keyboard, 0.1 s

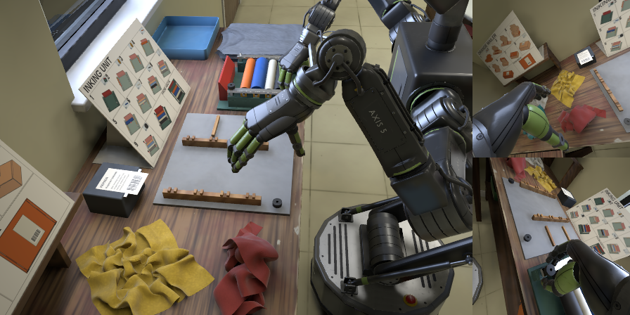R 149 738 1129, -1 100 1, -83 0 -55, 32, tips 15 23 125, 24 70 126, 6 70 126, -10 41 64, -21 39 58. L 32 500 553, -1 100 0, 99 1 10, 96, tips 15 12 123, 21 -106 124, 4 -106 125, -13 -107 122, -28 -104 102. Base. Camera 829, -3 67 74, 100 5 0

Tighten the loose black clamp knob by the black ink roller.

R> q8 ring 0 -1 0 little 0 0 1
